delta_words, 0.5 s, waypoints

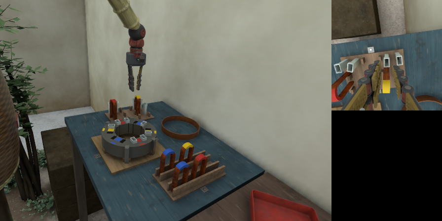R -130 362 1045, 0 100 0, 87 0 48, 24. Base. Camera 509, 4 42 91, 99 -10 0

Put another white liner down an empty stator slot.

R right 1 down 54 near 1 tipaway 0 B500500500
